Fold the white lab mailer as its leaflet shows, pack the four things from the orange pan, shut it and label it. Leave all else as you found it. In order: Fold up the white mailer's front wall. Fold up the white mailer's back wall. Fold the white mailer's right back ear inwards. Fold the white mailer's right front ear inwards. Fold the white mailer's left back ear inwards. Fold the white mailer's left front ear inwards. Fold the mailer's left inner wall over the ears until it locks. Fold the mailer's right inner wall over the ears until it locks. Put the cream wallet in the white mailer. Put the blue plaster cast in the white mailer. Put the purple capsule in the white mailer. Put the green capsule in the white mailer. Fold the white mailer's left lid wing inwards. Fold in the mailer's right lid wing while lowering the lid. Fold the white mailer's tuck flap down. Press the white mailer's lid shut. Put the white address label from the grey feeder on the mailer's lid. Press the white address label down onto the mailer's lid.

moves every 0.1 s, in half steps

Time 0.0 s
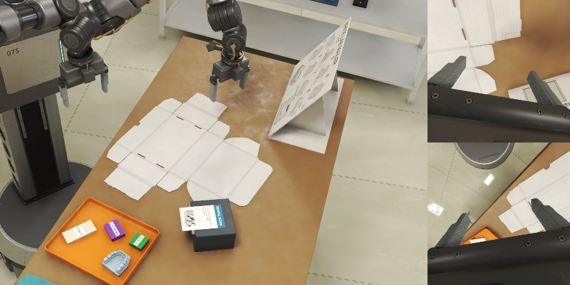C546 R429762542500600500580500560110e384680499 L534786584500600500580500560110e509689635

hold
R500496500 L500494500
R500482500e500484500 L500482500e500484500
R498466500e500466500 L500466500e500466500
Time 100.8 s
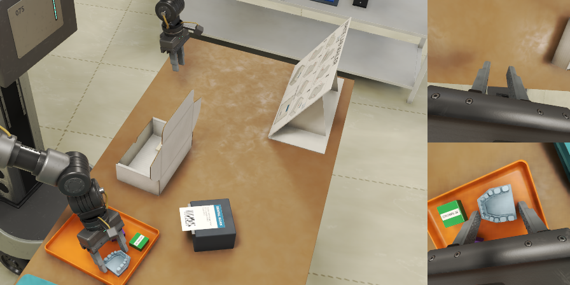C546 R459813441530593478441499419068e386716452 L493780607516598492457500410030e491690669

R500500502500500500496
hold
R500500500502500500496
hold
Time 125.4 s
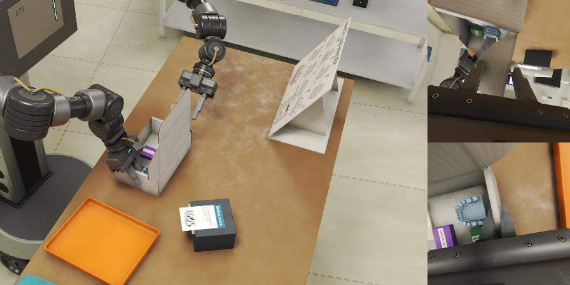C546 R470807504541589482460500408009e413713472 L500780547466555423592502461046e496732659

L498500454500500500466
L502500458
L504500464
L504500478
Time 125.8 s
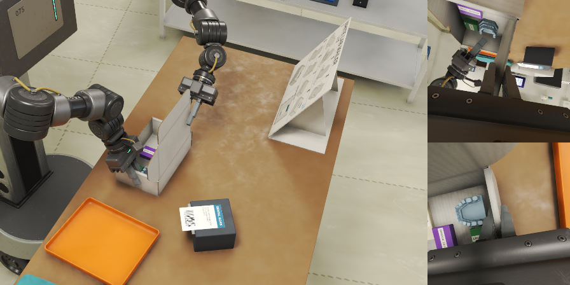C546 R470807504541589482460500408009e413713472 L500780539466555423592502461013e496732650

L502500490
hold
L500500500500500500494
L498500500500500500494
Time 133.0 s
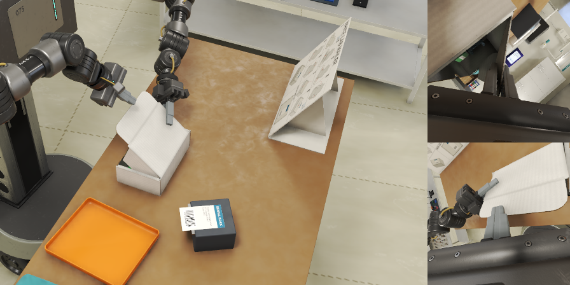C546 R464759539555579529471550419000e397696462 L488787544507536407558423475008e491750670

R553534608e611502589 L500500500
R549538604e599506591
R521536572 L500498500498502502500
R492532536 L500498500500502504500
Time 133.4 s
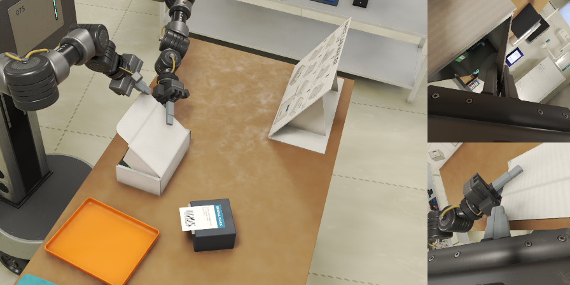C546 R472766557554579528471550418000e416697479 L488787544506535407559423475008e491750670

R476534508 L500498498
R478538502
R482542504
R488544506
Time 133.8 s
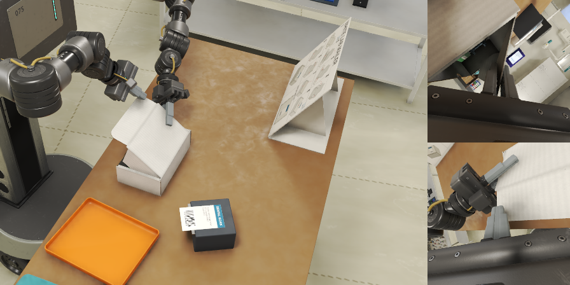C546 R468773558555578529471550419000e418702479 L487788544506537407558423473008e491749670

R488548506
R490548504
R492548502 L502492496496498500500
R498548500 L502494496496498498500
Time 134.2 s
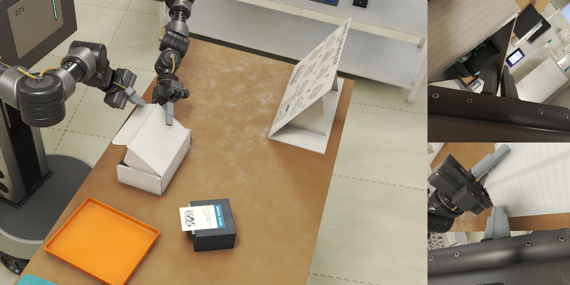C546 R467781558556578529471550419000e420709479 L487788544506537407557422473008e491749670

R506546496 L500496498494498498500
R512544492 L498494498494498496500
R518540484 L498494498494500494500
R520536480 L496496498494500494500
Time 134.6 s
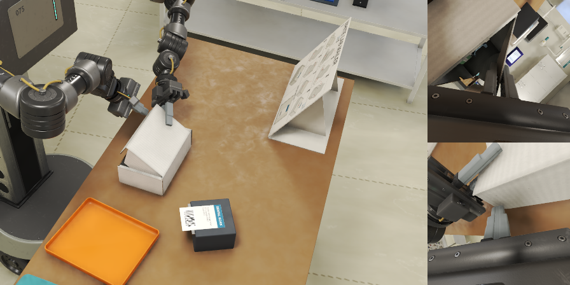C546 R470788557555578529471550419000e419717478 L487788544509534406553419476008e490751671

R514524482
hold
hold
hold
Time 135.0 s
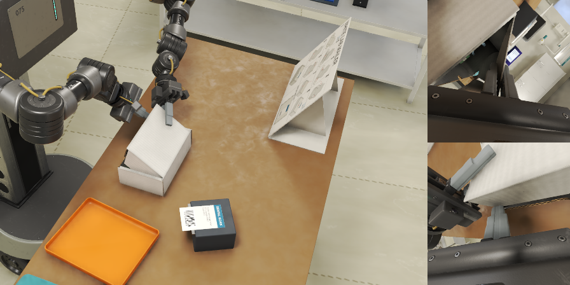C546 R471791556555579529471550419000e418720477 L487787543509532406553418477008e490752671

R502500496
hold
R504502494 L496504502500502498500
R508504490498498498500 L494506502500502496500
R510508486 L492508504498500492500
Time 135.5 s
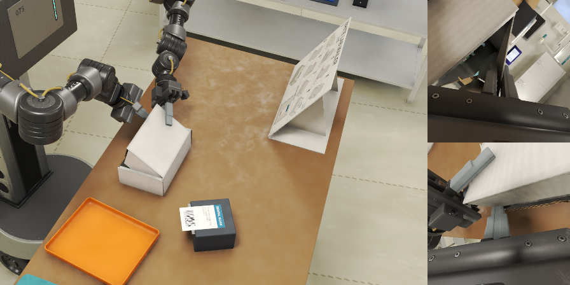C546 R472791555555579529472550418000e418721477 L487788544510531406551417478008e490753671

R508510486500498500500 L490510504496500488500
R504514488e492508490 L490514504496502484500
R498514492e494506494 L490516504494502480500
R494512496 L488516504492502478500
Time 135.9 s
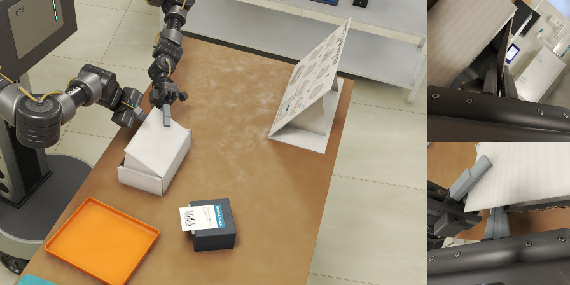C546 R472794554554579530472550418000e417722475 L486790544514526405541411481008e488757672

R490508500 L488518504492502478500
R490504500 L490514504494502482500
L494510504496500490500
hold
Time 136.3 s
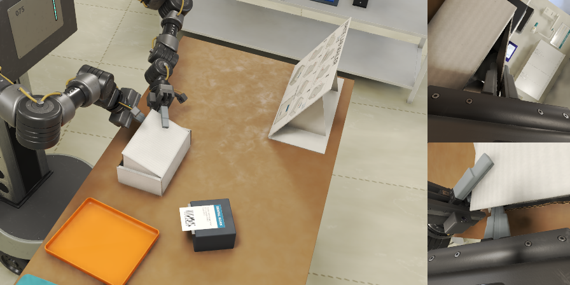C546 R470795554554579530472550418000e417723475 L485791544516521404531406485008e486762672

R502500496
hold
R500498496
R484482488498500504500
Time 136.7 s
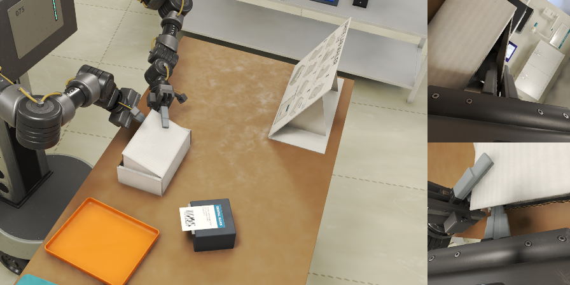C546 R469795554554579530472550418000e417723475 L485791544516521404531406485008e485762672

R466464478496498508500
R464446462494494514500
R474440448494492520500
R499446438494492522500
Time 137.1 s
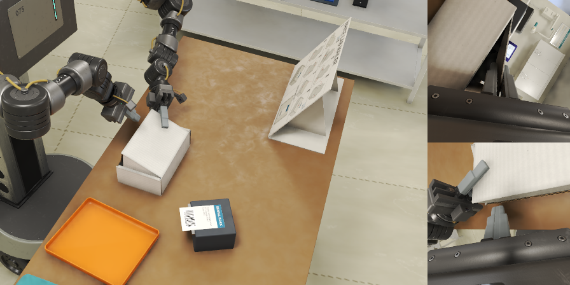C546 R464784546544585529471544415000e413712471 L485792545516521404531406485008e485762672

R519466440494492522500
R536490446494492520500
R546508454494494518500
R540524466496496514500e516500514
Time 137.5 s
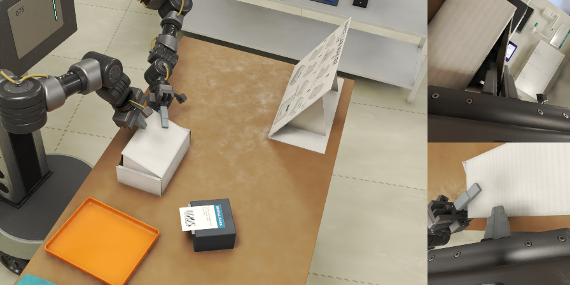C546 R471783536531591527469536412000e411706471 L485792545516521404531406484008e485762673

R524532480498498510500 L500500500500502498514
R510524488 L500496500
R502510496 L502490498
R500504498498500500500 L502488498500500500500
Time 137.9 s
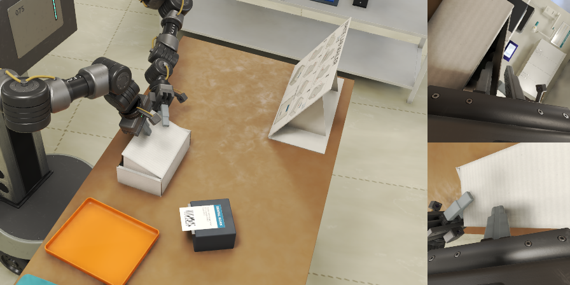C546 R473786534528592527469535412000e413708472 L485791544515522404531406484022e486762672

L502492500
L498492524
L494486550e498484548
L489484568e493478566
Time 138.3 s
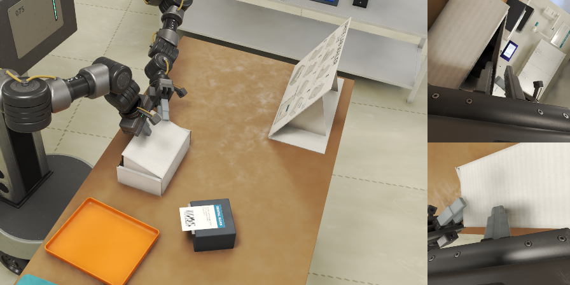C546 R473786534527593526469534411000e413707473 L484789551516522404531406484022e486760677

R498504500 L489482574e489478570
R496514502 L487480582e481476580
R492528504 L485480588e477472584
R490534504 L489486562e481480562
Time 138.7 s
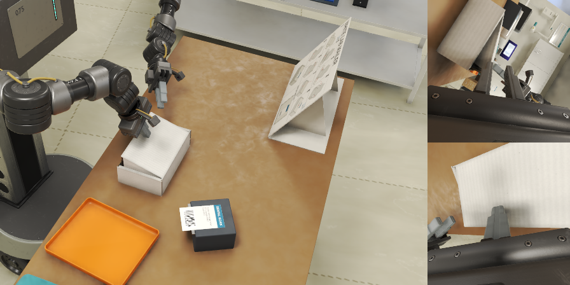C546 R472790534527593526469534411000e413709473 L482785567516522404531406484022e482755693

R490534504 L496496526
R492528502
R492524502
R494520502
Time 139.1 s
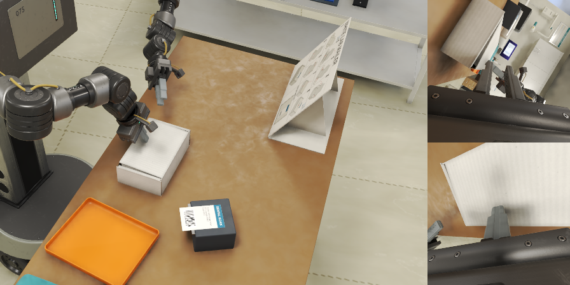C546 R471795535527593526469534411000e414713472 L482785568515522404531406484022e481754696

R494518502
R494516502
R496516502
hold
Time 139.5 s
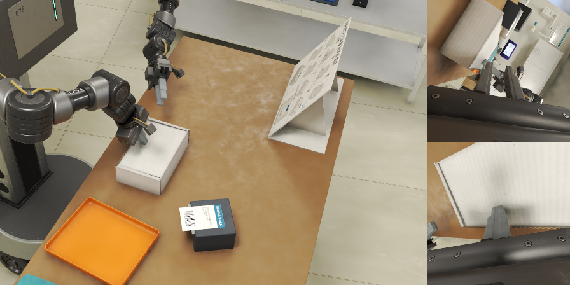C546 R470798535528593526469534411000e414715472 L481785568515522404531406484022e481754696

hold
hold
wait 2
R502462486506502498500 L500462488510506496497
R510424466512506494510 L500428470522514490493
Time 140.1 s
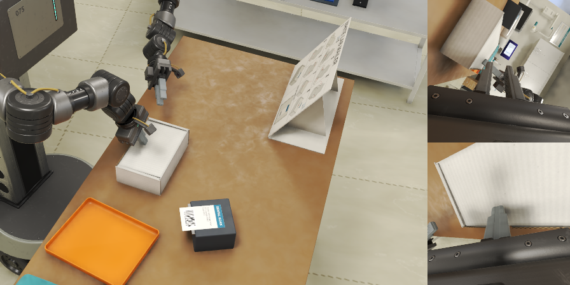C546 R470796535528592527469535412000e413715471 L481783568514524404530406482022e482752695

R523426428522514484508 L503430432540524482500
R529464398532520478511e399524421 L503466400554532478495e573362353
R537488376538524474500 L511484382562534475500e564348315
R539492372540524474510 L513490382564534475500e530350296
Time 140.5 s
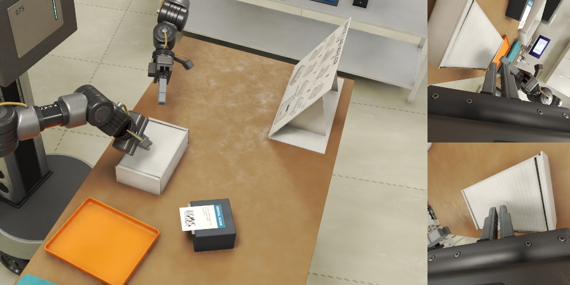C546 R476786517543581540465556425008e395717457 L482773550501552415510415448009e496726670

R539490376538524474500 L513488390564534475500e496358286
R537486380538524474505 L513484398562534475491
R535486386536524476500 L513482402558534477500
R533490388534522476504 L511484404556532479500
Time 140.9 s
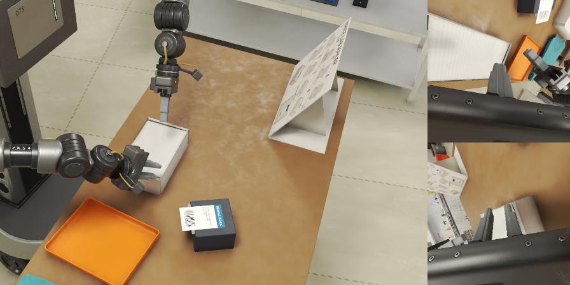C546 R484784493563560550465579449021e379728450 L485771529496583445481445418000e490701628

R535488386534522476500 L509488430540522484500e411440343
R533490382536522476505 L502494468518510492500e451470428
R535486382536524474500
R539484386536524474500
